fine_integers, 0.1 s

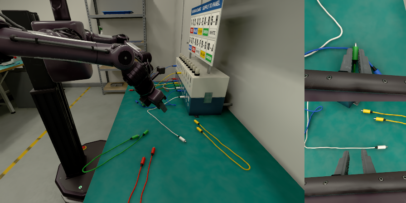R 402 -418 139, 54 18 -82, 31 -95 -1, 24. L 402 -135 30, -29 -49 -82, -86 51 0, 12. Base. Camera 189 -916 449, 29 84 -46, 94 -34 -2
40201,-41756,13889,-28697,-4517,-9035,2448,40195,-13539,2996,12787,-22431,4061,1151,0,0,0

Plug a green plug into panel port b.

40179,-41741,13907,-28697,-4518,-9042,2448,41061,-12702,6176,13523,-22078,4257,47,-16,7,1
